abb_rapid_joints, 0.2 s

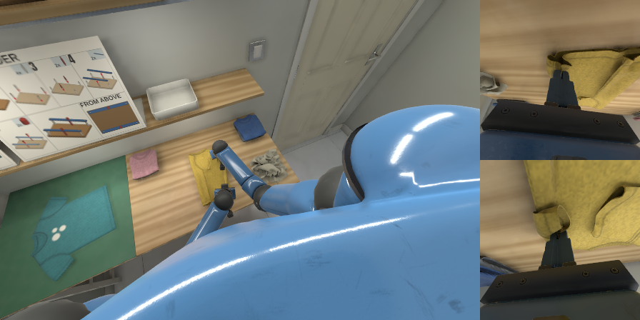R joints -13 15 74 -6 -66 15, 605 -113 24, 41 0 -91, 0 100 0, 3. L joints -53 -6 101 -17 -70 37, 375 -74 42, 47 -16 -87, 32 95 0, 2. Torso joints 767. Base. Camera 91 -27 856, 45 -20 -87, -41 -91 0
T_ROB_R: MoveAbsJ [-13.3,14.7,74.4,-5.9,-65.7,14.7], vmax, fine, tool0;
T_ROB_R: g_MoveTo 3.2;
T_ROB_L: MoveAbsJ [-53.2,-6.2,101.0,-17.3,-70.4,36.7], vmax, fine, tool0;
T_ROB_L: g_MoveTo 1.7;
Set_torso [767.1];
Set_base [0.0,0.0,0.0];

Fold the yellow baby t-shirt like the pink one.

T_ROB_R: MoveAbsJ [-13.0,14.6,74.6,-5.8,-65.7,14.3], vmax, fine, tool0;
T_ROB_R: g_MoveTo 6.0;
T_ROB_L: g_MoveTo 0.0;
Set_base [0.0,0.1,0.0];
